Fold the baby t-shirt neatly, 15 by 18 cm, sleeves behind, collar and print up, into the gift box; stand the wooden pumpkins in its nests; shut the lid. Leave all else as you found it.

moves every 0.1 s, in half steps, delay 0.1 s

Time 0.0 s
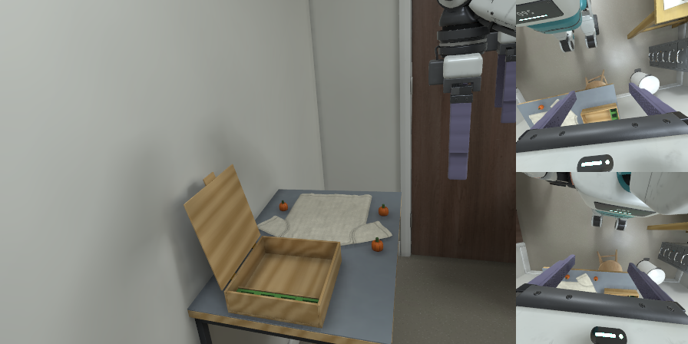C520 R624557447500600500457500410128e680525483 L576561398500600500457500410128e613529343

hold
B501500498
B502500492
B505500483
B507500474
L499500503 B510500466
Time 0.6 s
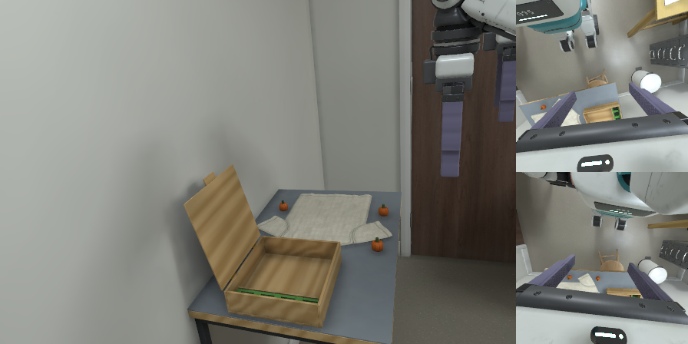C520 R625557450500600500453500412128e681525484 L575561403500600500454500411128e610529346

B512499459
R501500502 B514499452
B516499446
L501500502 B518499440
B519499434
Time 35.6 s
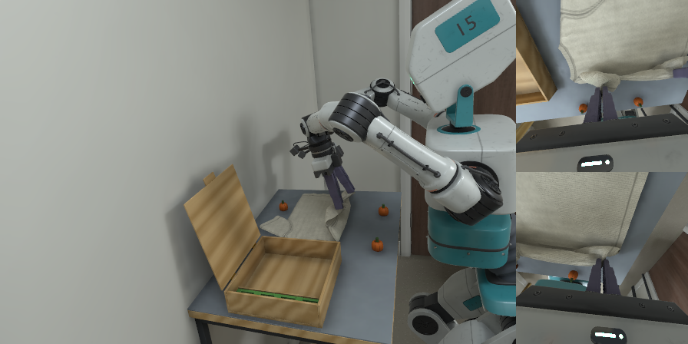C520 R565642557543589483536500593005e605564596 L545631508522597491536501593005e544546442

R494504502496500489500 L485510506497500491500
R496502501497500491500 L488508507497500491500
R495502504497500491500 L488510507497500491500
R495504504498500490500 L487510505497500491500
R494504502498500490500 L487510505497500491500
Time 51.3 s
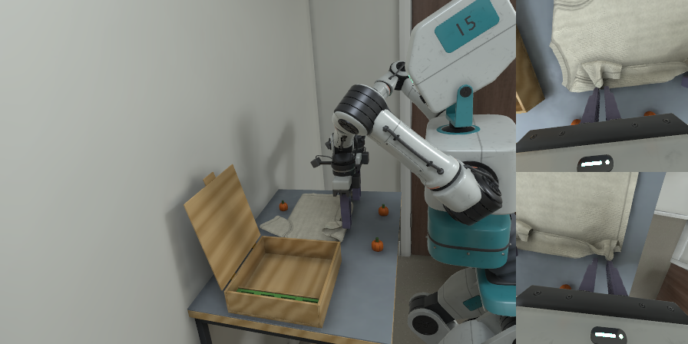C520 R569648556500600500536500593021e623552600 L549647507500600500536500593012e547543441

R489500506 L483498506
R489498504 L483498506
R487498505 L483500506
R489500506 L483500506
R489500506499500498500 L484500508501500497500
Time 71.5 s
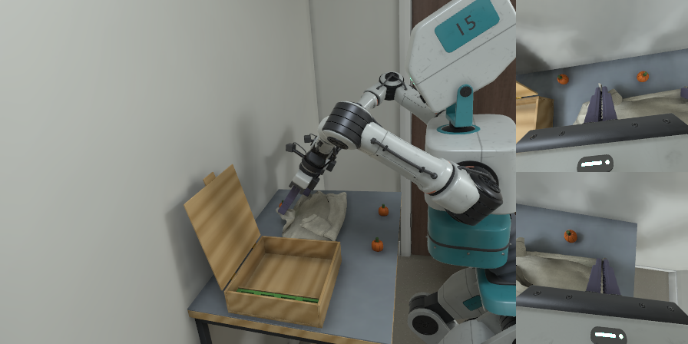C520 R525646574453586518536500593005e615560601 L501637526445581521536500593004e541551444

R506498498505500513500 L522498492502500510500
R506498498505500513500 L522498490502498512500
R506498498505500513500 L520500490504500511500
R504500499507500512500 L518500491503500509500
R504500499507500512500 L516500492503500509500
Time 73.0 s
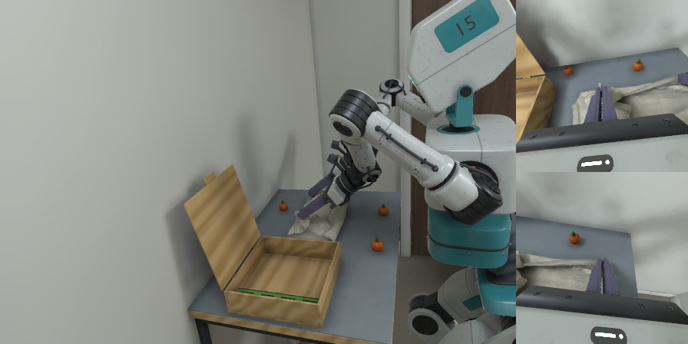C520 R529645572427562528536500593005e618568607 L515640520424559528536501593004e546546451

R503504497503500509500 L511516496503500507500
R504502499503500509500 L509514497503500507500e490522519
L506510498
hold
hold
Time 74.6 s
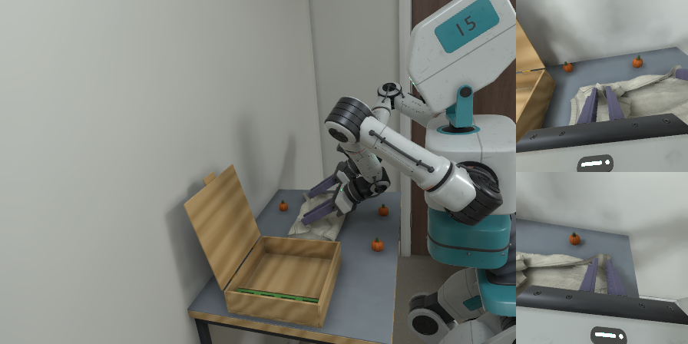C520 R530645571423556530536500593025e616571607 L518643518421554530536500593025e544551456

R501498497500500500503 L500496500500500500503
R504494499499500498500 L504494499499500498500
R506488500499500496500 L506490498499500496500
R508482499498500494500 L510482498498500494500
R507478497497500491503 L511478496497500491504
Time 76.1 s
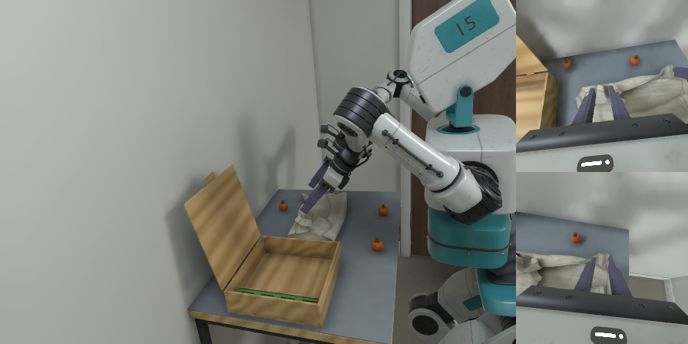C520 R532635571444580522536499593031e623560605 L518633518441577523536500593032e546544439

R483498506492500479500 L474496510492500479500
R481496507493500481496 L474496510492500479495
R481496507493500481500 L474496510493500481500
R484498508493500481500 L474498510493500481500
R486500507494500483500 L476500509494500483500
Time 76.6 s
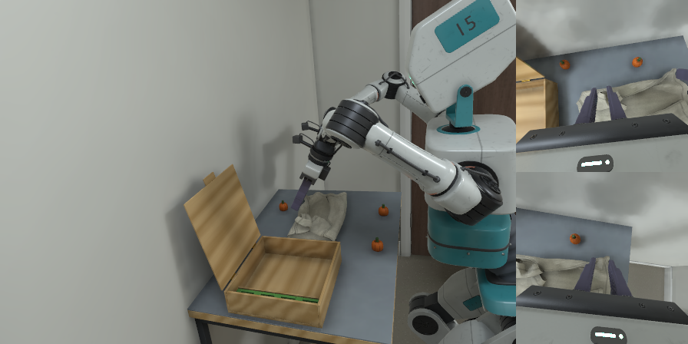C520 R527634573460590516536499593031e617560602 L511631521457589517536500593024e542549438

R485500506494500485500 L480500510493500486497
R487500505495502487500 L484500508493500488500
R489502504496500489497 L485502506495500487500
R491504503496500489500 L487504505495500487500
R491506503496500489500 L487506505495500487497
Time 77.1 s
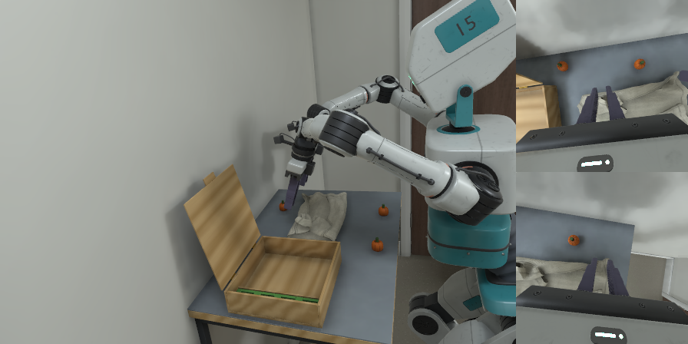C520 R523635574473596511536499593024e610562599 L506632523471595511536500593021e538554442

R491508503496500489500 L487510505496500489500
R491510503497500491500 L487512505496500489500
R493512503497500491500 L488512507496500489500
R493514503497500491497 L489516506496500489497
R493514503497500491500 L491518503497500491500
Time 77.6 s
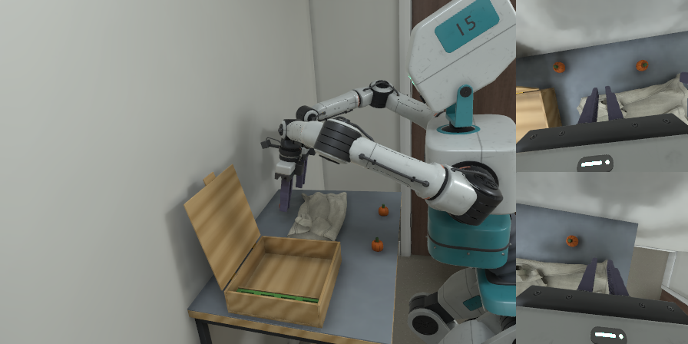C520 R521637575483598507536499593024e603565595 L503635525482598507536500593015e536560447

R494516502497500493496 L491518503497500493500
R494516502498500494500 L491518503497500493500
R495518504498500494500 L493518503497500493500
R496510501499500496500 L496512501498500494500
L498504501
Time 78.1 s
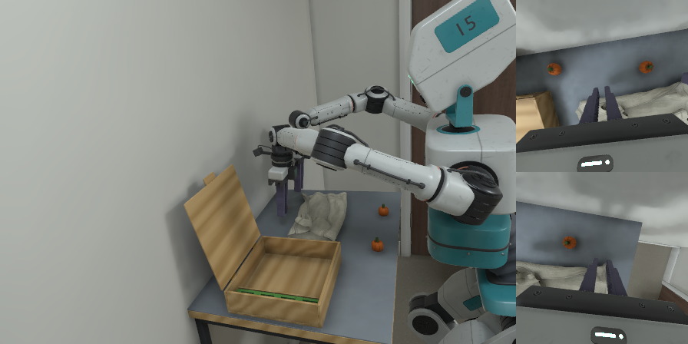C520 R519642576490599504536499593020e599569593 L501640525490599504536500593015e534565452

R500500500
hold
hold
hold
R500508500499500498500 L508506499
R500516500496502495500 L514512497499500498503
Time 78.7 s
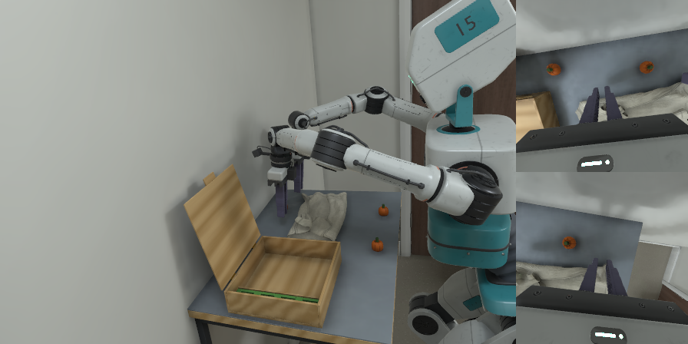C520 R519642576490599504536499593020e598570592 L501640526490599504536500593015e534566453

R500518500495502493500 L516514496
R498516501498500494500 L518514497499500496500
R500516500499500496500 L518512496
R501514502499500496500 L516510496
R501510502 L516508496e502492495
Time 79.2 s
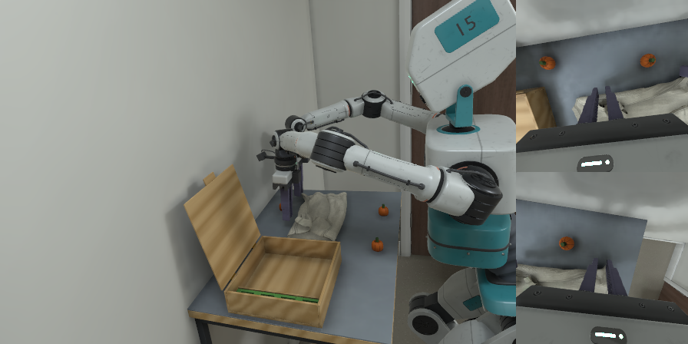C520 R519646576495600502537500593020e595573591 L505643525492600503536500593018e533566452

R500506500499500498500 L518504496499500498500e503490497
L518502496
R502500499 L517500494
R506500498 L517500494
R509498497 L517498494
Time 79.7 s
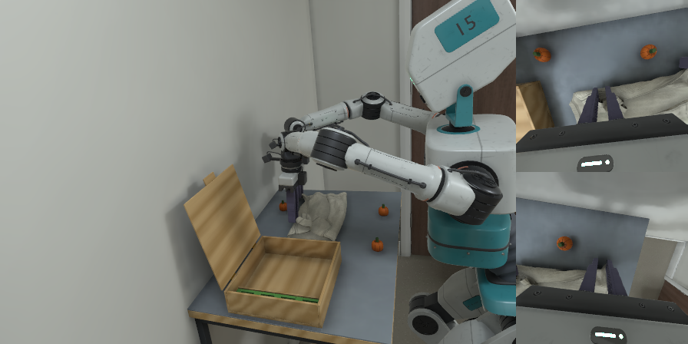C520 R519648576497600501536500593020e595574591 L510645523493600503536500593018e534564450

R511498496 L517500494
R513500495 L517500494
R513500495501500502500 L517500494
R515500494 L515498494
R516498496e513486506 L517498494
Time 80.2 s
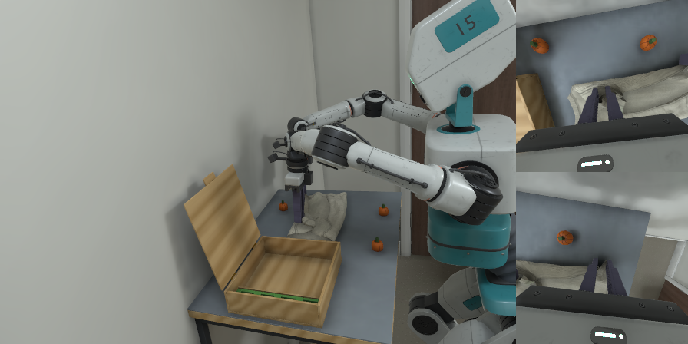C520 R522648575496600501536500593020e597573593 L514644522493600503536500593018e534563448

R516500496 L517500494
R515500494 L516500492
R513500495501500502500 L514500493
R513498495 L515500494
R513500495 L517500494
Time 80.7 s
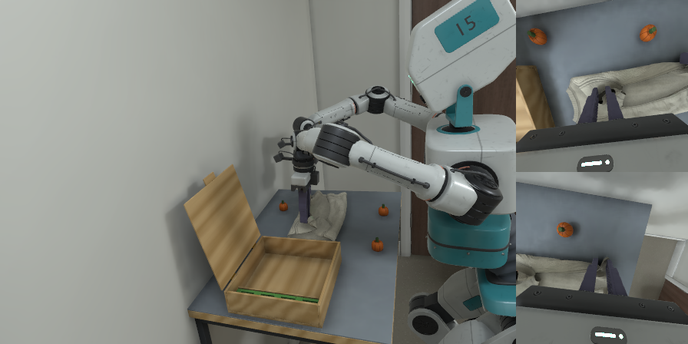C520 R527648573495600502537500593020e601570595 L519644520493600503536500593018e534561445

R511502496501500502500 L514502493501500502500
R512500498501500504500 L514502493
R514500497501500504500 L516502492501500502500
R513500495501500504500 L516502492501500504500
R511500496501500504500 L514504491
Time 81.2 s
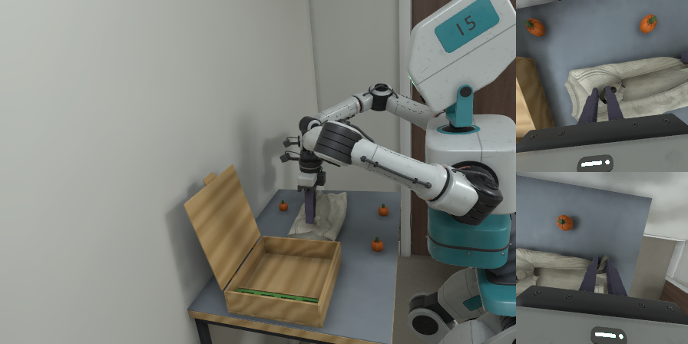C520 R530648572492600503537500593020e604568598 L523645518492600503536500593018e535559443

R512500498501500504500 L514504491501500502500
R514502497 L514504493501500504500
R514500497501500504500 L514502493
R512500498 L514502493501500502500
R512502498501500504500 L514502493501500504500
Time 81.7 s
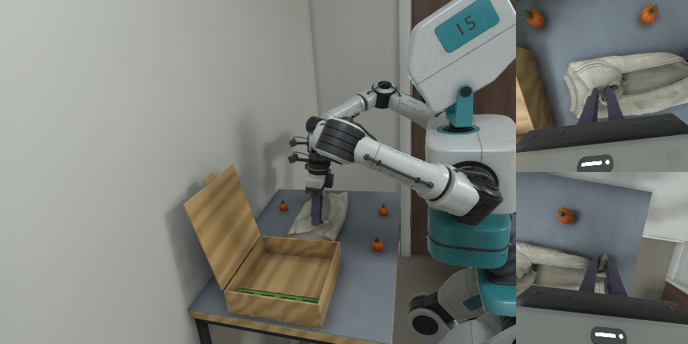C520 R534648571489599504536500593020e608567600 L527645515489599504536500593018e536557440

R514502497501500504500 L512504493501500504500
R514502497501500504500 L514504493501500504500
R512502498501500504500 L514504491501500504500
R512502498 L512502491501500504500
R512502498501500502500 L512502493e507488497
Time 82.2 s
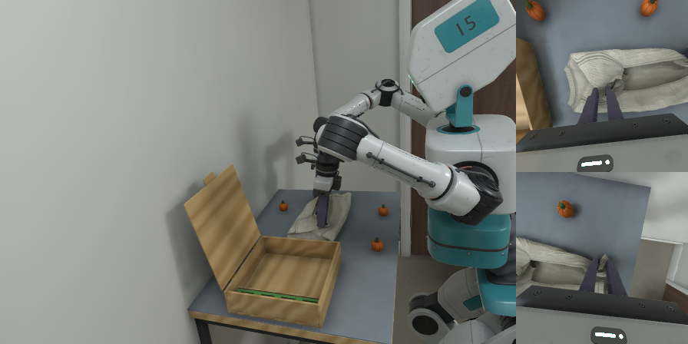C520 R537648571485599506537500593020e612566602 L531646513485599506536500593018e537556438

R511502496 L511502494
R511498496 L511498496
R509494497 L509494497
R509490497 L509490497
R509486497499500498500 L511486494499500498503
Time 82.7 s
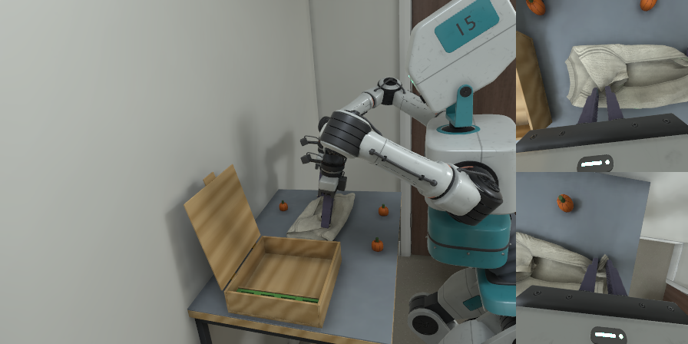C520 R540648570484599506537500593020e614565603 L534646512484598506536500593018e538553437

R509482497499500496500 L509480495
R509478497499500496503 L507476497499500496505
R509474497499500496500 L508472499498500494500
R509470497498500494504 L507470497498500494507
R509468497498500494500 L507468497498500494500
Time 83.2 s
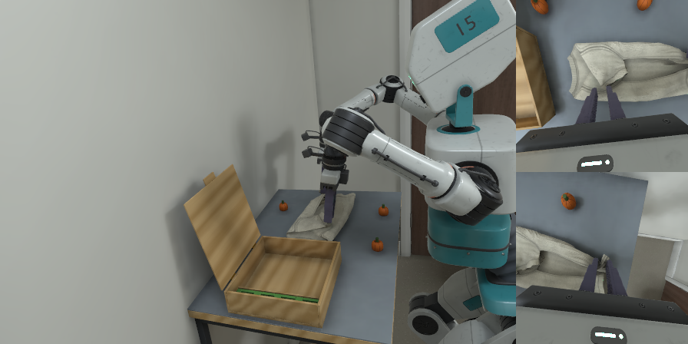C520 R543643569486599505537500593020e616563603 L536640511487599505536500593023e539552435

R507470495498500494500 L506470498498500494500
R503482497 L504482500
hold
L500498500
hold
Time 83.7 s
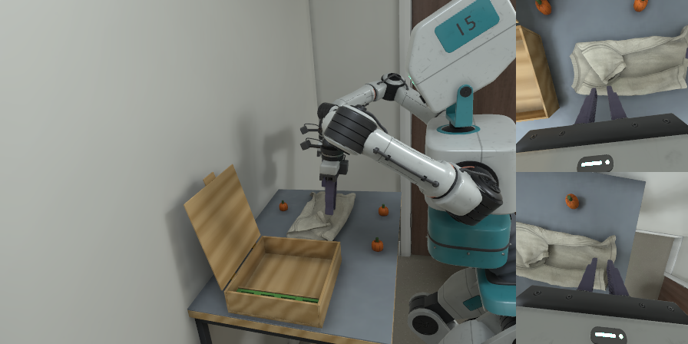C520 R544637568490599504537500593024e616562603 L538634510490599504536500593025e540551434

hold
hold
R495500504501486497503
R490498508502472495507
R486498509502468495500
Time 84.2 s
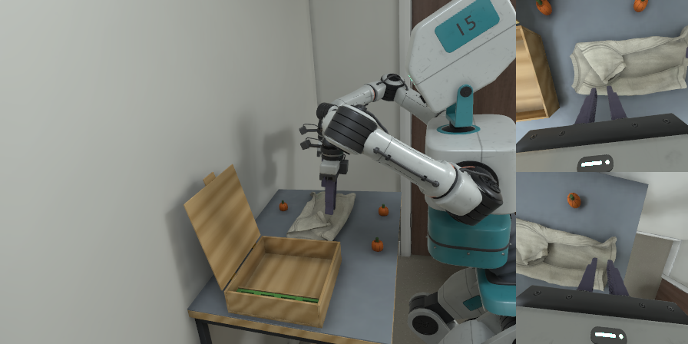C520 R544637569491600504530499596027e615562602 L538634510490599504536500593025e540551434

R486500507501468497500
R488498507501468497503e490502495
R488498507503470497505
R488500507503470497500
R489500506501470497503 L500502500
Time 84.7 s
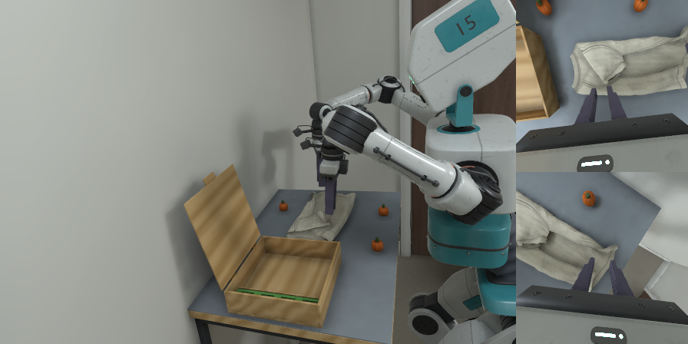C520 R540636570494600503499497600036e612563601 L538634510490599504536500593025e540550434

R490500508501470497500
R490500508501470497500
R489500506501468497500
R489498506501470497503
R491500505499470498500
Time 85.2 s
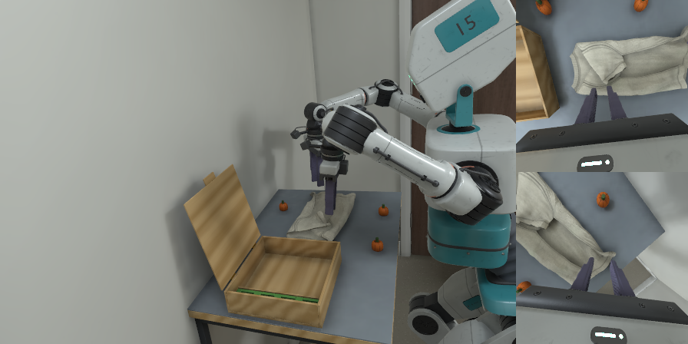C520 R537636572496600502470497595042e609566601 L538634510490599504536500593025e540551434

R491500505499470498500
R493502505501468497500
R493502505501466497500
R491504505501466497500
R491508505499464498503
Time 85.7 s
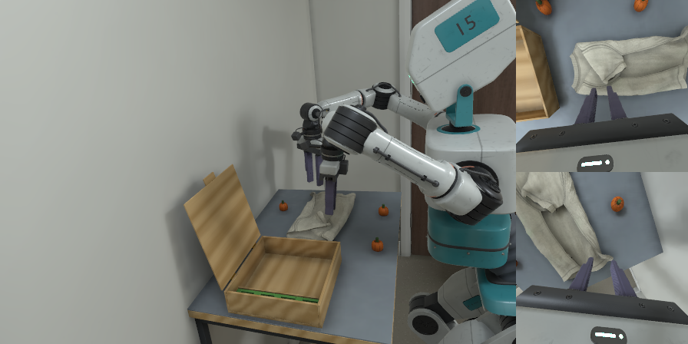C520 R535636574498600501442498581042e607568600 L538634510490599504536500593025e540551434

R493510505499462498500
R494510507501464497504
R493512505501464497500e494504496
R493512505500466500505
R495512504500470500500
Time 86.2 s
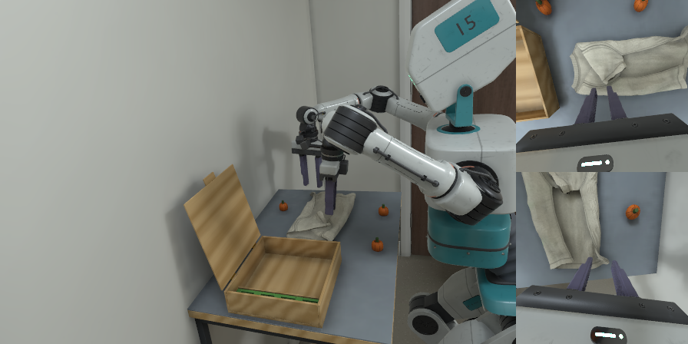C520 R533639575500600501417499556047e604571599 L538634510490599504536500593025e540550434

R497512503499476498500
R497514503499482498500
R499514503500486500500
R498514501500490500500
R498514501500494500500
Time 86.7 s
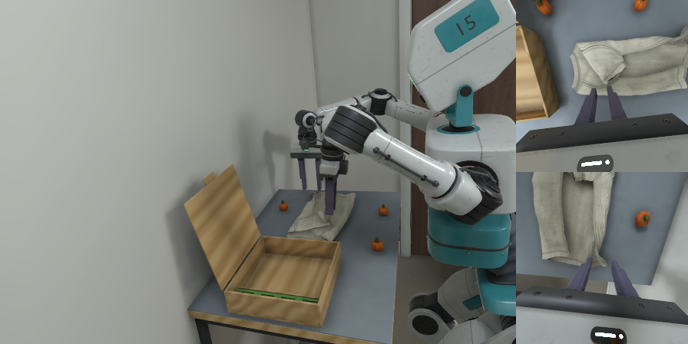C520 R532643576500600500408500539047e604573600 L538634510490599504536500593025e540551434

R498516501500496500500
R500516500
R500518500500498500500
R500516500
R500510500
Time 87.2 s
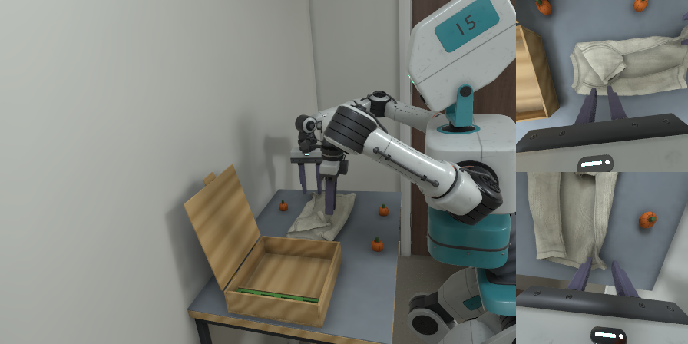C520 R532647576500600500407500536047e603576600 L538634510490599504536500593025e540551434

hold
hold
hold
R501506502
R503510503
R503512503
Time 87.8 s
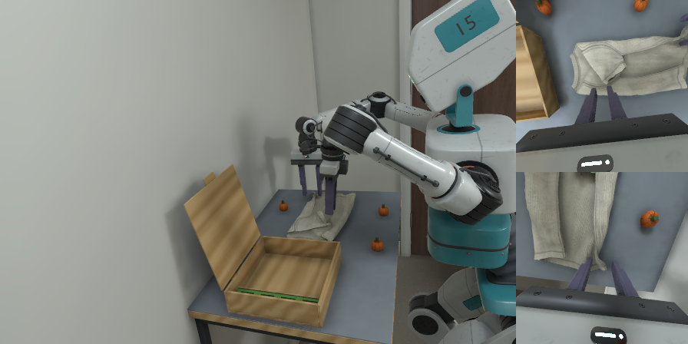C520 R532649576500600500407500536047e603576600 L538634510490599504536500593025e540551434

R501508502
R501506502
R501504502
hold
hold
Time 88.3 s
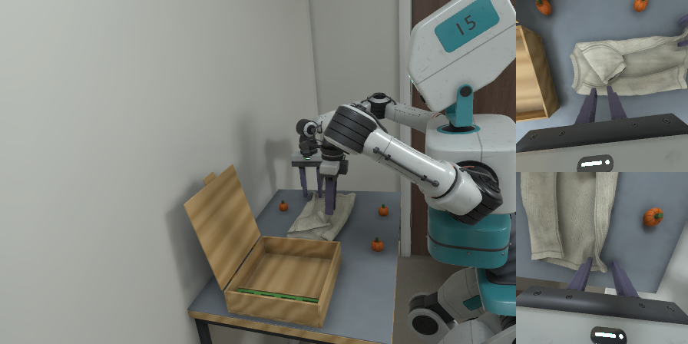C520 R532651577500600500407500536047e603577601 L538634510490599504536500593025e540551434

R500500500501500502496
hold
hold
hold
hold
hold
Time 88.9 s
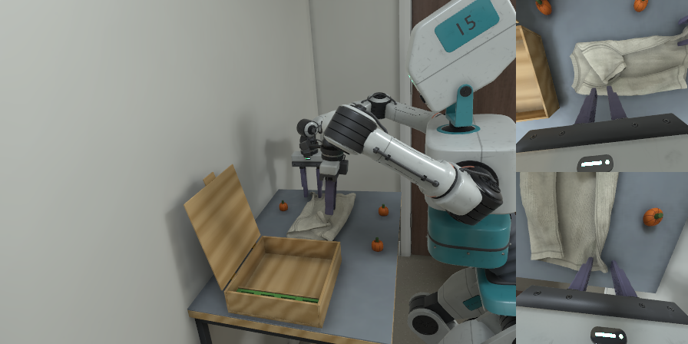C520 R532651577499600501407499536043e604577601 L538634510490599504536500593025e540551434

R500500500500500500495
R502500499
hold
hold
R500500500500500500495
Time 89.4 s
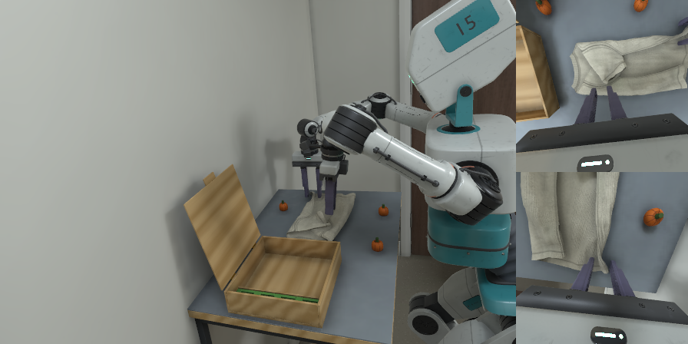C520 R533651577499600501407499536038e604577601 L538634510490599504536500593025e540551434

R502500499
R502500499500500500493
R504500499
R504500499500500500494
R504500499
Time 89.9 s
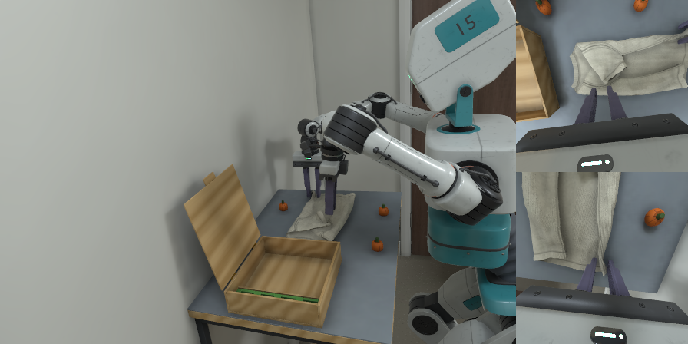C520 R533651577499600501407499536020e604577602 L538634510490599504536500593025e540551434

R504500499500500500494
R506500498
R506500498500500500496
R506500498
R506500498499500498497
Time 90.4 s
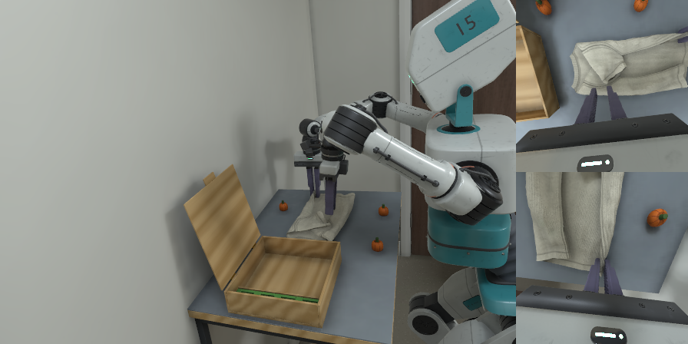C520 R535651576499600501407499536010e605577602 L538634510490599504536500593025e540551434

R506500498
R506502498500500500495
R506502498
R506502498
R504500499
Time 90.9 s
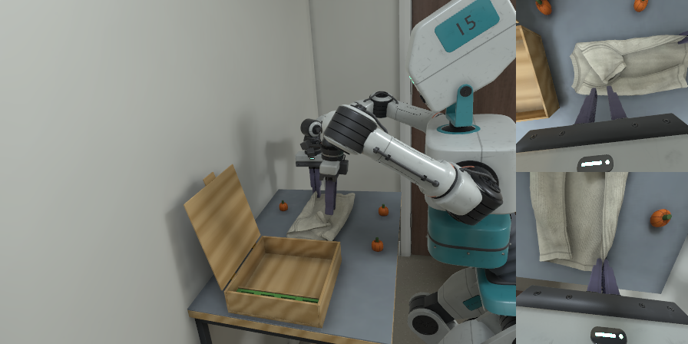C520 R536651576500600501407499536003e606577603 L538634510490599504536500593025e540551434

R504500499
hold
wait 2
R502500499
hold
hold
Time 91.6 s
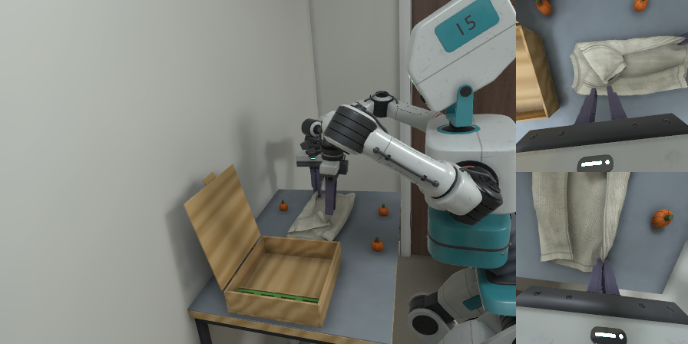C520 R537651575500600500407500536003e606577603 L538634510490599504536500593025e540551434

hold
hold
R498500501501500508500
R498498501504500516500
R500494500508500521500
R498494501508500521500
